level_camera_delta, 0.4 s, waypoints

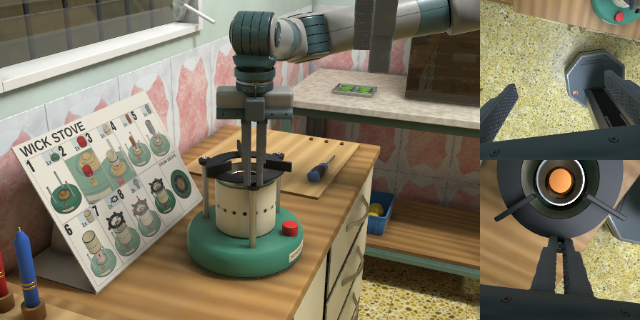R 24 404 900, 0 100 0, 100 0 0, 10. L 170 137 710, 0 100 0, 6 0 100, 128. Base. Camera 1455, 0 38 92, 100 0 0

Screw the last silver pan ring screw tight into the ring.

R500502500500486500510 L500500500 B500500500
